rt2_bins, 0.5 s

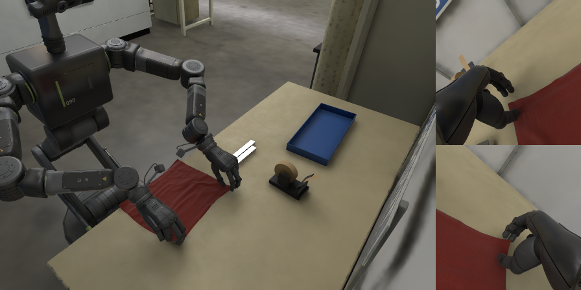R 696 -125 822, 31 0 -95, 95 0 31, 30, tips 15 24 124, 24 70 125, 6 69 125, -10 41 63, -22 40 58. L 697 138 822, 31 0 -95, -95 0 -31, 31, tips 15 -24 124, 24 -69 125, 6 -70 125, -10 -40 64, -22 -39 59. Base. Camera 1103 -429 1592, -48 60 -64, 78 63 0

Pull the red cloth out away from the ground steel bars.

0 138 128 145 128 130 128 173 128 128 128 128 128 128 128 128 128 128 127 130 128 128 129 138 128 145 128 130 128 171 128 127 128 128 128 128 128 128 128 128 128 129 128 128 128 128 128 128
